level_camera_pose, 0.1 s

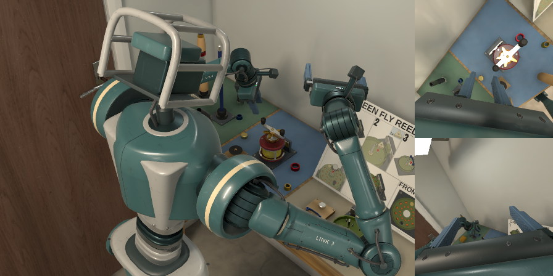R 262 780 1129, 10 7 99, 98 14 -11, 110. L 111 1156 1503, 26 95 17, -28 25 -93, 36. Base. Camera 1336, -3 65 76, 100 4 0
R565695532510507599598514489110 L528789626526595517472525407036 B500500500

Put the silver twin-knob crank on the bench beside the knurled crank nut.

L535790618509599507441511420036
